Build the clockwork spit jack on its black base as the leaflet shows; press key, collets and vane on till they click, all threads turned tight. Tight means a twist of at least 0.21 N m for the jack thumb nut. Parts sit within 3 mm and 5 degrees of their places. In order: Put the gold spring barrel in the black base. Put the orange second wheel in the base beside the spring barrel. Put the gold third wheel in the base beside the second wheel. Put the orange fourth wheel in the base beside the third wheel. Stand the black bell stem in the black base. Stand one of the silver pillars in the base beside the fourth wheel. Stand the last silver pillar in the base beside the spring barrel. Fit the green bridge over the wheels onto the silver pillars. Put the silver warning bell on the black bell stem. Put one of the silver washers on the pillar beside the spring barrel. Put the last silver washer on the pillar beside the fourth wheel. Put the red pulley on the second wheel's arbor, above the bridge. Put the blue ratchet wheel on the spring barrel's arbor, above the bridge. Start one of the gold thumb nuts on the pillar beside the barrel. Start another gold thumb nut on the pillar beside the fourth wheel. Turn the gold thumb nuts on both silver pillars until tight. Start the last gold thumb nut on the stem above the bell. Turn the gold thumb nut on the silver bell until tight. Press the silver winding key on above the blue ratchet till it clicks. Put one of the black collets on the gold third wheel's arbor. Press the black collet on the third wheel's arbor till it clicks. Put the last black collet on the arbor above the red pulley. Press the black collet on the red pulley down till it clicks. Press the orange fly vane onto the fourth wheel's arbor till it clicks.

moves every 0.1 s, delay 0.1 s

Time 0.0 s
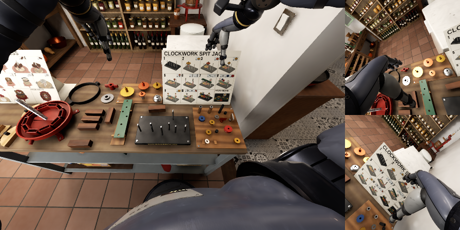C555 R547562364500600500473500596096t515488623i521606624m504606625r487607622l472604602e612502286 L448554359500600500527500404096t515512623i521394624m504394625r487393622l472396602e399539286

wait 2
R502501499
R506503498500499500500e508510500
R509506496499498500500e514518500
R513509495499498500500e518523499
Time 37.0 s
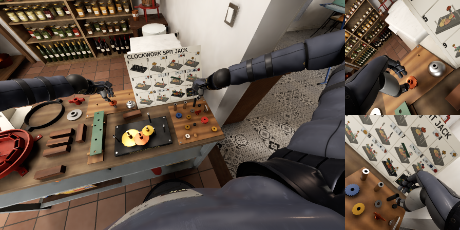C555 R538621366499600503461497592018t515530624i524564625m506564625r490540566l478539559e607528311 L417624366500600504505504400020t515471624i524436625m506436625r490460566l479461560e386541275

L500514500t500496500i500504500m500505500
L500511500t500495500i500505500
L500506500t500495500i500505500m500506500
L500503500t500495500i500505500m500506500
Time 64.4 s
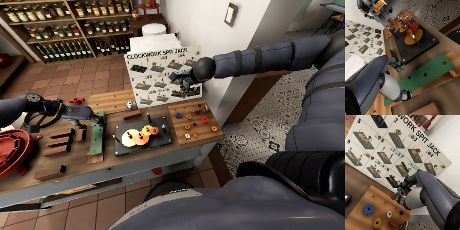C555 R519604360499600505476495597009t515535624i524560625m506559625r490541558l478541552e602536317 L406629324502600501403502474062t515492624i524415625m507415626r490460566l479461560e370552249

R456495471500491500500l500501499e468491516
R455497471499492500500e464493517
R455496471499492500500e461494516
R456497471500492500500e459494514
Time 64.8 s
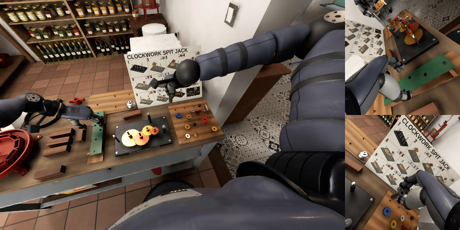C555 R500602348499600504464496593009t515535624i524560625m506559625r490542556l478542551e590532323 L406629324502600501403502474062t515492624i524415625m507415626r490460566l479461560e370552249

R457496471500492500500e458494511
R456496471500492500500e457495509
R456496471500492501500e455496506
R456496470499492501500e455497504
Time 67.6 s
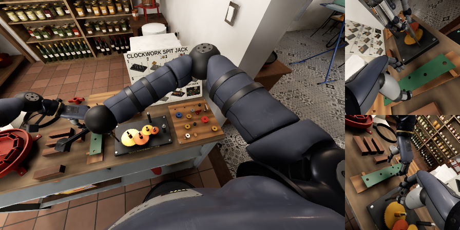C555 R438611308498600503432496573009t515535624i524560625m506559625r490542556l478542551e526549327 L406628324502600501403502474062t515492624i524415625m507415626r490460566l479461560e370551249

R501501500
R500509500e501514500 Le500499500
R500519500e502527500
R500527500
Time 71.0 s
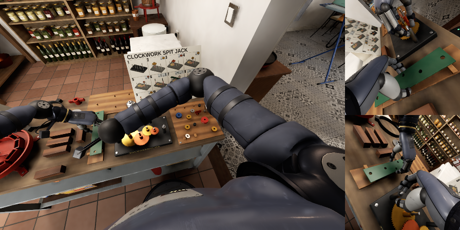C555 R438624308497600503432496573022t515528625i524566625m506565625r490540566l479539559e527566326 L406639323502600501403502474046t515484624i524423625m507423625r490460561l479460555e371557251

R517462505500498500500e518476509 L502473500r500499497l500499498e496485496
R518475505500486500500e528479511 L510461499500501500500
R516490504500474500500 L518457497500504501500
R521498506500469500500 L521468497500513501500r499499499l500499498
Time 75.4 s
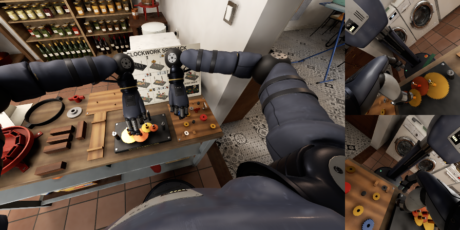C555 R514610329499600498518499402022t515528625i524566625m506565625r490540566l479539560e579556330 L466607313500600497477503597070t515496624i524411626m506411626r490460566l479461560e405542291

B446500501
R500499498 B441500501
B437500501
B434500501
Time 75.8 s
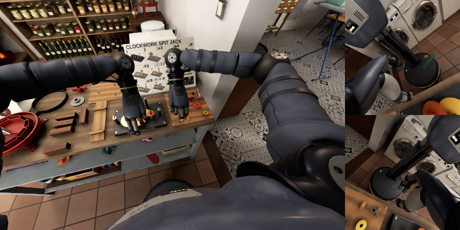C555 R514610329498600499518499402022t515528625i524566625m506565625r490540566l479539560e579556332 L466607313500600498477502597070t515496624i524411626m506411626r490460566l479461560e405543294

B435500500
B438500500
B443500501
B450500501
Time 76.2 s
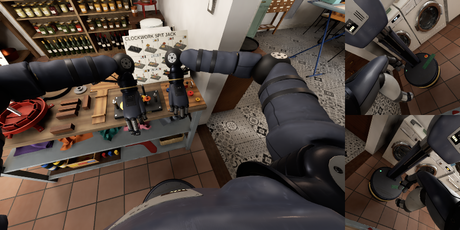C555 R514610330498600499518500402022t515528625i524566625m506565625r490540566l479539560e578556333 L466606313500600498477502597070t515496624i524411626m506411626r490460566l479461560e404543295

B460500500
B470500500
B481500500
hold
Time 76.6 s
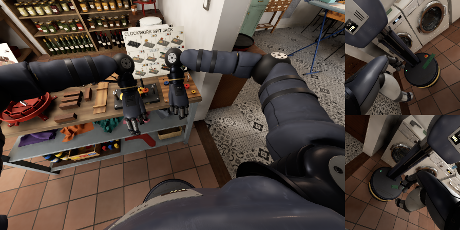C555 R514610330498600499518500402022t515528625i524566625m506565625r490540566l479539560e579556331 L466606313500600498477502597070t515496624i524411626m506411626r490460566l479461560e405543293

hold
hold
hold
hold
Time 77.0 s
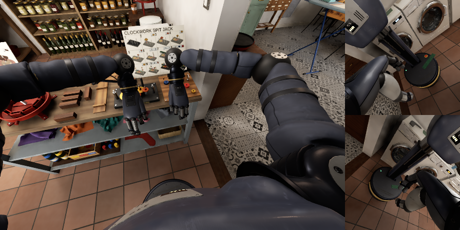C555 R514610329498600499518499402022t515528625i524566625m506565625r490540566l479539560e580556328 L466607313500600498477502597070t515496624i524411626m506411626r490460566l479461560e406542290

hold
R500501500 L500501500
R500505501e500504500 L500505501e500504500
R500509501e500509500 L500509501e500509500
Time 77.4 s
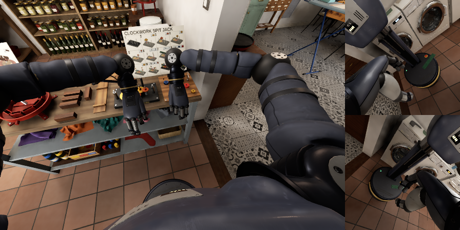C555 R514610330498600499518499402022t515528625i524566625m506565625r490540566l479539560e579556329 L466607313500600498477502597070t515496624i524411626m506411626r490460566l479461560e405543291

R500513500e500514500 L500513500e500514500
R500516499e500517500 L500516499e500517500
R500521499e500520500 L500521499e500520500
R500524500e500523500 L500524500e500523500
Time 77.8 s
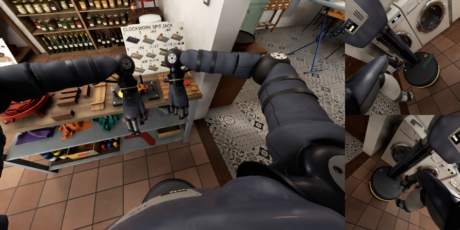C555 R514610329498600499518499402022t515528625i524566625m506565625r490540566l479539560e579555329 L466607313500600498477502597070t515496624i524411626m506411626r490460566l479461560e405542291

R500526500e500524500 L500526500e500525500
R500525500e500524500 L500525500e500524500
R500523500e500523500 L500523500e500523500
R500521500e500522500 L500521500e500522500
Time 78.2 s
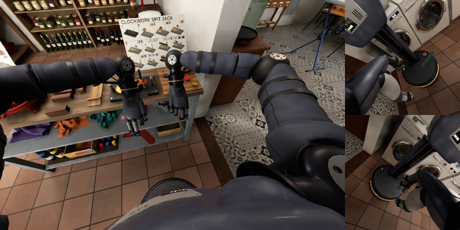C555 R514611329498600499518499402022t515528625i524566625m506565625r490540566l479539560e579556329 L466608313500600498477502597070t515496624i524411626m506411626r490460566l479461560e406542291

R500521500e500522500 L500521500e500522500
R500522500e500522500 L500522500e500522500
R500522500e500522500 L500522500e500522500
R500522500e500522500 L500522500e500522500
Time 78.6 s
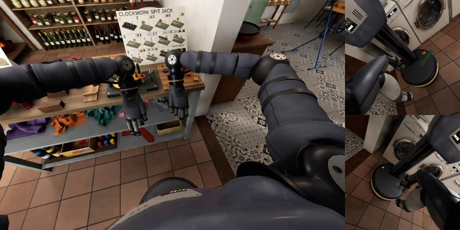C555 R514611329498600499518499402022t515528625i524566625m506565625r490540566l479539560e579556329 L466608313500600498477502597070t515496624i524411626m506411626r490460566l479461560e406542291

R500521500e500521500 L500521500e500521500
R500519499e500520500 L500519500e500520500
R500520499e500520500 L500520500e500520500
R500520500e500521500 L500521499e500520500
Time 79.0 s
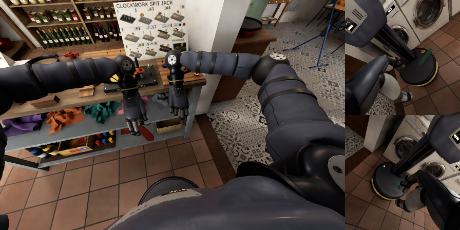C555 R514611329498600499518499402022t515528625i524566625m506565625r490540566l479539560e579556329 L466608313500600498477502597070t515496624i524411626m506411626r490460566l479461560e406543291

R500521500e500521500 L500521499e500521500
R500520500e500521500 L500520500e500521500
R500520500e500521500 L500520500e500521500
R500521500e500521500 L500521500e500521500
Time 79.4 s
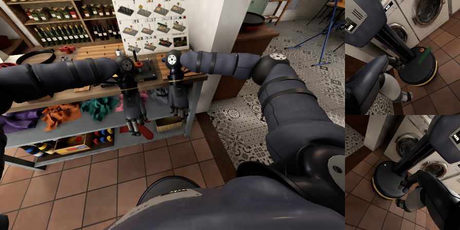C555 R514611329498600499518499402022t515528625i524566625m506565625r490540566l479539560e579556329 L466608313500600498477502597070t515496624i524411626m506411626r490460566l479461560e406542291

R500521500e500521500 L500521500e500521500
R500520500e500520500 L500520500e500520500
R500519500e500519500 L500519500e500519500
R500520500e500519500 L500519500e500519500
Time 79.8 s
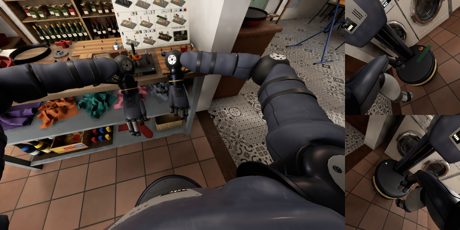C555 R514611329498600499518499402022t515528625i524566625m506565625r490540566l479539560e579556329 L466608313500600498477502597070t515496624i524411626m506411626r490460566l479461560e406543291

R500520500e500520500 L500520500e500520500
R500520500e500520500 L500520500e500520500
R500519499e500520500 L500519500e500520500
R500518499e500519500 L500518499e500519500
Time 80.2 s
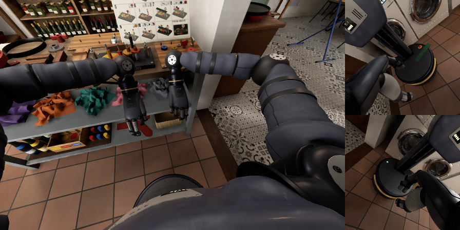C555 R514612329498600499518499402022t515528625i524566625m506565625r490540566l479539560e579556329 L466608313500600498477502597070t515496624i524411626m506411626r490460566l479461560e406543291

R500516500e500518500 L500516499e500518499
R500512500e500515500 L500512500e500515499
R500508500e500511500 L500508500
hold
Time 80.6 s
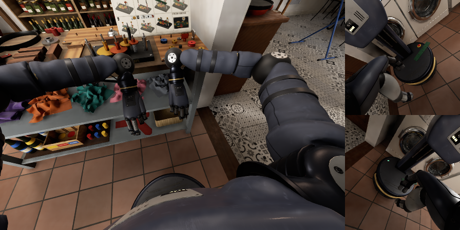C555 R514609329498600499518499402022t515528625i524566625m506565625r490540566l479539560e579555329 L466606313500600498477502597070t515496624i524411626m506411626r490460566l479461560e406541291

hold
hold
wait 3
Lt500501500i499498500m500504499
Lt500506500i496493500m499519491
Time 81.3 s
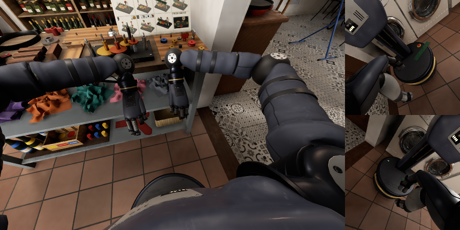C555 R514610329498600499518499402022t515528625i524566625m506565625r490540566l479539560e579557329 L466607313500600498477502597070t515496624i524411626m506411626r490460566l479461560e406542291

Lt500512500i493487499m499541472
Lt500514499i493487498m500540456
Lt500511498i495491498m501525463
hold
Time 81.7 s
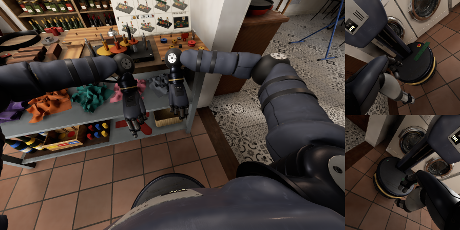C555 R514610329498600499518499402022t515528625i524566625m506565625r490540566l479539560e579557329 L466607313500600498477502597069t515507624i518398625m505449599r490460566l479461560e406542291

Lm500502493
Lm500500494
L499501499t500492501i500503501
L494508494500499500500t500483502i499511502
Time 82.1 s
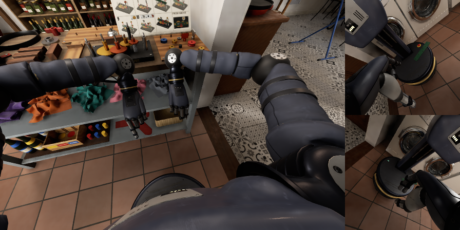C555 R514610329498600499518499402022t515528625i524566625m506565625r490540566l479539560e579557329 L466607313500600498477502597072t515512623i515394624m506457577r490460566l479461560e406542291

L487518487500498500500t500483501
L479527479501497500500t500488500i500513500
L474533474501497500500t500496500i500510500
L472536472500496500500t500495500i500504500e471514477
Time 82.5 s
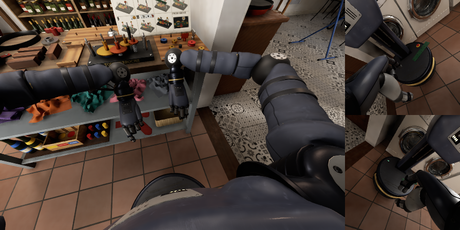C555 R514610329498600499518499402022t515528625i524566625m506565625r490540566l479539560e579557329 L460614308500600498475502597049t515495624i515406626m506456574r490460566l479461560e399546287

L472536471500496500500t500499500i500503500e473514477
L472536471500496500500i500502500e474514474
L472536472500496500500e478516475
L472535472500496500500e478513473
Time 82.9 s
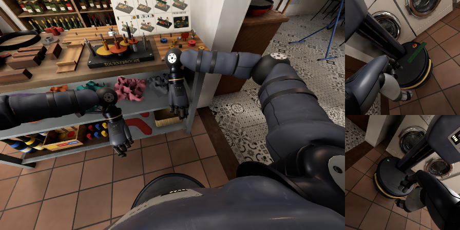C555 R514610329498600499518499402022t515528625i524566625m506565625r490540566l479539560e579556329 L448629296500600499469501595043t515492624i515413625m506456574r490460566l479461560e387552277

L472536471501497500500e481512474
L473536471501497501500
L474534471500496501500
L476534467500495500500
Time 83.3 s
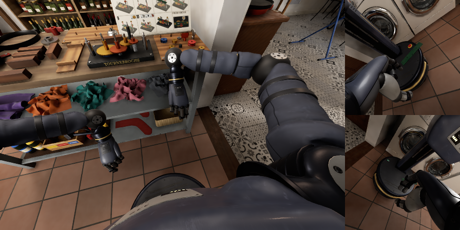C555 R514610329498600499518499402022t515528625i524566625m506565625r490540566l479539560e579556329 L436645284500600500464500593043t515493624i515414625m506456574r490460566l479461560e379558265

L478533464500496500500
L482530460500496500500
L485527457500495500500e488513464
L488525455500495500500e490514463
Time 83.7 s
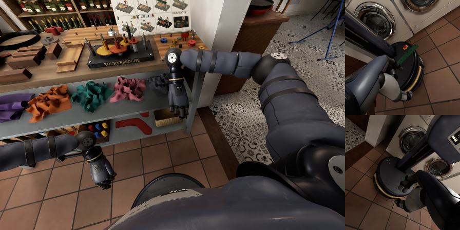C555 R514610329498600499518499402022t515528625i524566625m506565625r490540566l479539560e579556329 L426659268500600500458500591043t515493624i515414626m506456574r490460566l479461560e372564253

L491524453499495500500
L493523453499495500500e493510463
L493522452500495500500
L493522452500495500500
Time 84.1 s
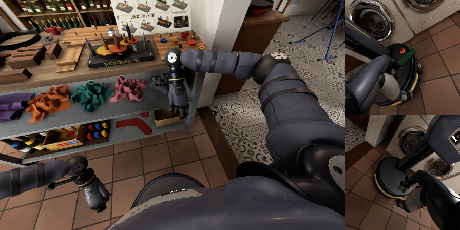C555 R514610329498600499518499402022t515528625i524566625m506565625r490540566l479539560e579556329 L422670248500600499451501587043t515493624i515414626m506456574r490460566l479461560e368569237

L493522452499494499500e498504468
L495522452499494499500e499504470
L497523452500494500500
L504524454500495500500e503510482
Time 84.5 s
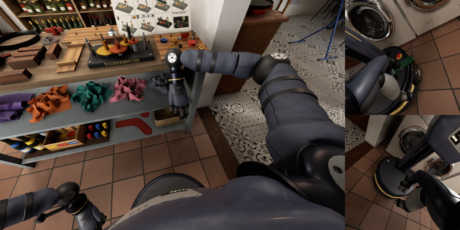C555 R514610329498600499518499402022t515528625i524566625m506565625r490540566l479539560e579556329 L419680227501600498444502583043t515493624i515414626m506456574r490460566l479461560e367571223

L511525456
L519526459
L526527463
L530526465
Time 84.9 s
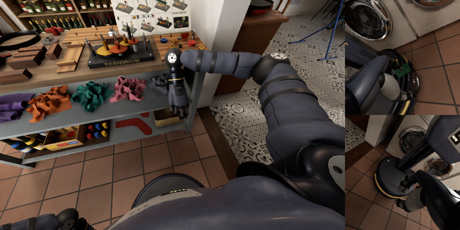C555 R514610329498600499518499402022t515528625i524566625m506565625r490540566l479539560e579557329 L423691208501600498441502580043t515493624i515414626m506456574r490460566l479461560e369578219

L531525467
L526520474
L519514481
L510508490
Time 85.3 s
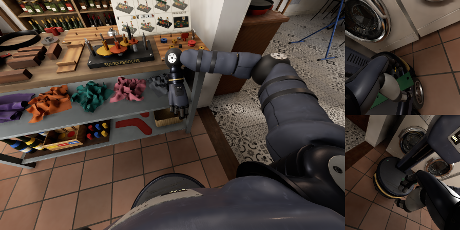C555 R514610329498600499518499402022t515528625i524566625m506565625r490540566l479539560e579557329 L435701194501600498441502580043t515493624i515414626m506456574r490460566l479461560e375591220

hold
hold
hold
hold
L500506501
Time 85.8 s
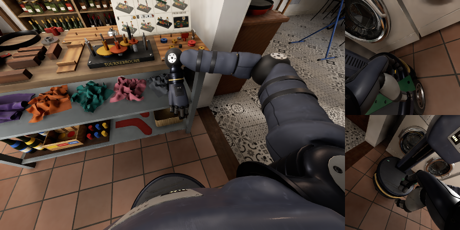C555 R514610329498600499518499402022t515528625i524566625m506565625r490540566l479539560e579557329 L438703192501600498441502580043t515493624i515414626m506456574r490460566l479461560e377594220

L501513501t500495500i500505500r500500499
L503515501t500499500i501500500r500499500
L502515500t500493500i500506500m500500499r500500499l500500499
L501515500t500502500i500498500m501500500r500500501l500499500
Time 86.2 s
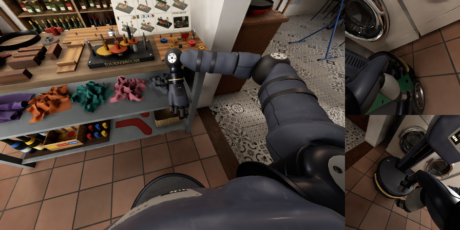C555 R514610329498600499518499402022t515528625i524566625m506565625r490540566l479539560e579557329 L438708192501600498441502580039t515490624i515416626m506456574r490460566l479461560e379597221

L500514500t500502500l500500501
L500510500i500497500m500500501l500500501
L500506500t500496500i500504500
L500503500
